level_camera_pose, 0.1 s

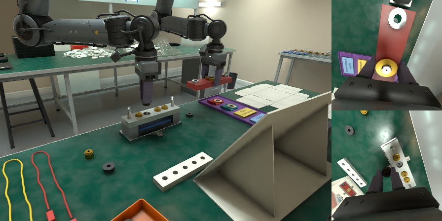R -56 240 620, 0 100 0, -35 0 94, 25. L 201 246 853, 0 100 0, -62 -1 79, 58. Base. Camera 1179, 1 42 91, 100 -3 0
R486560405500600500465500594025 L550561463500600500438499579058 B500500500

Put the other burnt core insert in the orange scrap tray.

R487561392500600500479500598000 L551561463500600500438499579048
